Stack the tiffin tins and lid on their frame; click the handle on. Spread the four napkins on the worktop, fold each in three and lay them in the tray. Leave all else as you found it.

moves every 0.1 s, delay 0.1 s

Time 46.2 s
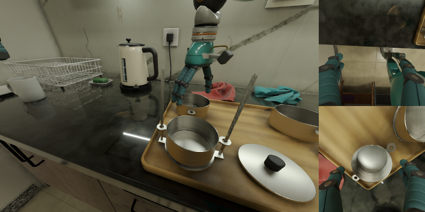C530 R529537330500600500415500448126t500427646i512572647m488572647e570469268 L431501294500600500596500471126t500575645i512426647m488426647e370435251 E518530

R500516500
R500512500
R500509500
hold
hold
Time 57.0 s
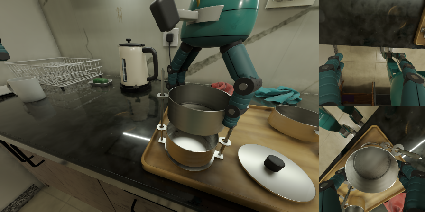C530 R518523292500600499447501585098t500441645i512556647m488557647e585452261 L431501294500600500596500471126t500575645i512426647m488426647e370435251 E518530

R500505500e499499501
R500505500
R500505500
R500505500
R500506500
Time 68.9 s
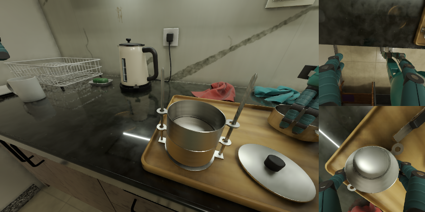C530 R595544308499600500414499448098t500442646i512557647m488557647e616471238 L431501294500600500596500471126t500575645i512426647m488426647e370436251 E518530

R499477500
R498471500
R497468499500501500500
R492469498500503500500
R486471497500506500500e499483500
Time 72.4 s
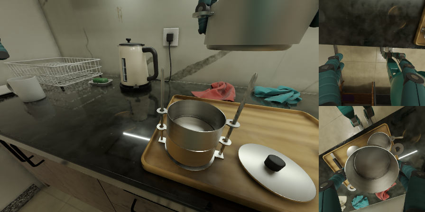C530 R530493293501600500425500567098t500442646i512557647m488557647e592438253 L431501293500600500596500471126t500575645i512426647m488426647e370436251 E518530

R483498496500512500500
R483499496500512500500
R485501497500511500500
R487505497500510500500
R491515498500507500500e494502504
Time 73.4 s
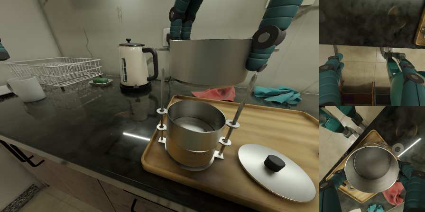C530 R518503291500600501448499585098t500442646i512557647m488557647e585441258 L431501293500600500596500471126t500575645i512426647m488426647e370435251 E518530

R500506500
hold
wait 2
R500501500
R501502501
R501503501
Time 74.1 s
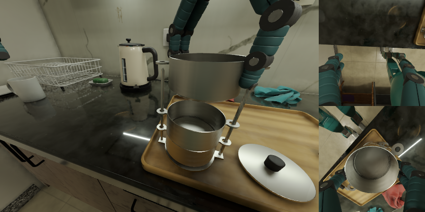C530 R518508291500600501448499585098t500442646i512557647m488557647e585443259 L431501294500600500596500471126t500575645i512426647m488426647e370435251 E518530

R500503501
R500504500
R500505500
R500505500
R500505500
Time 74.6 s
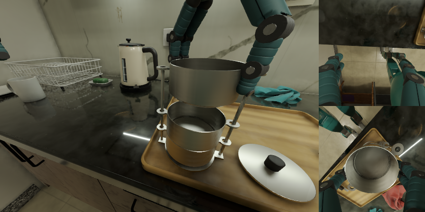C530 R518510291500600501448499585098t500442646i512557647m488557647e585444259 L431501294500600500596500471126t500575645i512426647m488426647e370435251 E518530

R500506500
R500506500
R500505500
R500505500
R500505500
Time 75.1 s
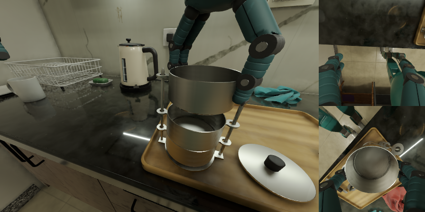C530 R518513291500600501448499585098t500442646i512557647m488557647e585446260 L431501294500600500596500471126t500575645i512426647m488426647e370435251 E518530

R500505500
R500505500
R500505500
R500505500
R500506500
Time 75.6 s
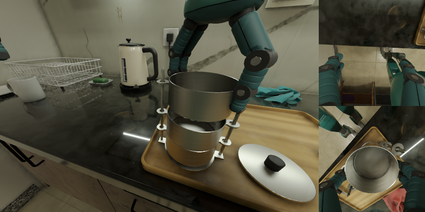C530 R518516291500600501448499585098t500442646i512557647m488557647e585447260 L431501294500600500596500471126t500575645i512426647m488426647e370435251 E518530

R500506500
R500505500
R500505500
R500505500
R500505500
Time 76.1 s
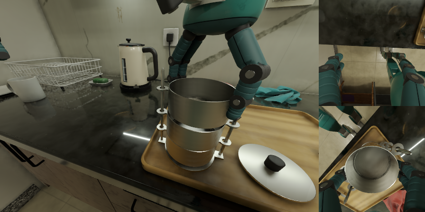C530 R518519291500600501448499585098t500442646i512557647m488557647e585449261 L431501294500600500596500471126t500575645i512426647m488426647e370435251 E518530

R500505500
R500505500
R500505500
R500500500
R501499500
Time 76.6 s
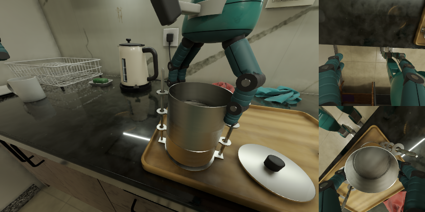C530 R518521292500600501448499585098t500442645i512557647m488557647e585451261 L431501293500600500596500471126t500575645i512426647m488426647e370435251 E518530

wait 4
Rt500527500i500477500m500477500
Rt500512501i500489501m500490501
Rt500499500i500501500m500501500
Rt500498500i500502500m500502500
Rt500498500i500503500m500503500
Rt500497500i500503500m500503500
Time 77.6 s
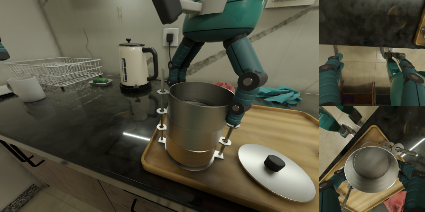C530 R518521291500600501448499585104t500438645i512560647m488560647e585450261 L431501294500600500596500471126t500575645i512426647m488426647e370435251 E518530

Rt500491500i500509500m500509500
Rt500492500
Rt500495500
hold
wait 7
R500495500
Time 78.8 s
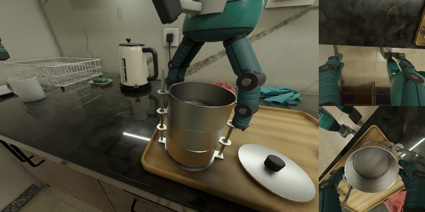C530 R518521291500600501448499585121t500430645i512568646m488568647e585450261 L431501294500600500596500471126t500575645i512426647m488426647e370435251 E518530

R500489500
R500481500
R500475500
R499471500
R500471500
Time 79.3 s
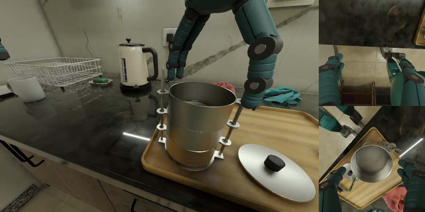C530 R518512291500600501448499585121t500430645i512568646m488568647e585446260 L431501294500600500596500471126t500575645i512426647m488426647e370435251 E518530

R500475500
R500482500
R500490500
hold
hold
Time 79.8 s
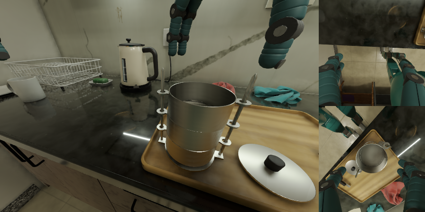C530 R518502291500600501448499585121t500430645i512568646m488568647e585441258 L431501294500600500596500471126t500575645i512426647m488426647e370435251 E518530

R500500500
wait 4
R504498499t500508500i500494500m500494500
R508495497t500514500i500488500m500488500
R514493495i500488500m500489500
R520494494499501499500t500508500i500488500m500489500e515494489
R526497491t500504500i500488500m500489500e521496485
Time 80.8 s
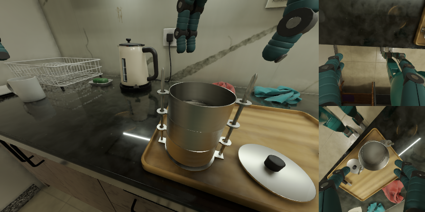C530 R521500290500600501448499585099t500442645i512558647m488558647e588440256 L431501294500600500596500471126t500575645i512426647m488426647e370435251 E518530

R530500489t500504500i500488500m500489500e526500482
R533503489t500505500i500488500m500489500e528502480
R534504489t500507500i500488500m500488500
R533504489t500509500i500488500m500488500
R532505489t500509500i500490500m500488500
